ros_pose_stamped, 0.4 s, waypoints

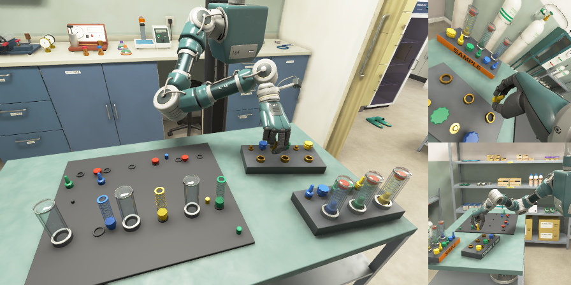R 543 -128 104, 5 -1 -100, 97 -23 5, 11, tips 16 33 124, 24 59 125, 6 59 125, -10 43 56, -22 42 51. Base. Camera 952 -562 501, -72 39 -57, 45 89 4
pose: {position: {x: 0.5430, y: -0.1279, z: 0.1044}, orientation: {x: 0.783, y: 0.622, z: 0.015, w: 0.019}}
gripper: {position: 0.0111}
thumb: {thumb_x: 0.0155, thumb_y: 0.0327, thumb_z: 0.1243}
index: {index_x: 0.0241, index_y: 0.0588, index_z: 0.1253}
middle: {middle_x: 0.0061, middle_y: 0.0587, middle_z: 0.1253}
ring: {ring_x: -0.0101, ring_y: 0.0431, ring_z: 0.0559}
little: {little_x: -0.0218, little_y: 0.0417, little_z: 0.0507}
base: {forward: 0.0000, left: 0.0000, turn_left: 0.000}

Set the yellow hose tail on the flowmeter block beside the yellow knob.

pose: {position: {x: 0.5236, y: -0.0303, z: 0.1028}, orientation: {x: 0.780, y: 0.625, z: 0.015, w: 0.019}}
gripper: {position: 0.0000}
thumb: {thumb_x: 0.0160, thumb_y: 0.0461, thumb_z: 0.1198}
index: {index_x: 0.0228, index_y: 0.0521, index_z: 0.1232}
middle: {middle_x: 0.0061, middle_y: 0.0517, middle_z: 0.1223}
ring: {ring_x: -0.0100, ring_y: 0.0427, ring_z: 0.0559}
little: {little_x: -0.0214, little_y: 0.0417, little_z: 0.0506}
base: {forward: 0.0001, left: 0.0000, turn_left: 0.000}
